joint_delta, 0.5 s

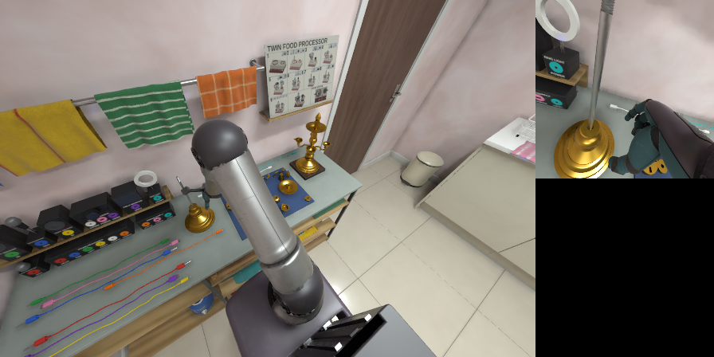R joints -12 41 -5 108 -10 -9 39, 592 107 955, 7 28 -96, 97 -23 0, 48, tips 15 4 124, 15 89 125, 6 43 74, -10 40 66, -22 39 60. Torso joints 770. Base. Camera 11 114 1655, 58 -35 -74, -52 -86 0

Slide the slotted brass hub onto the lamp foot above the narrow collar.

R410611332522671426585499t500500500i500500500m500500499r500500500l500500500 B500500500
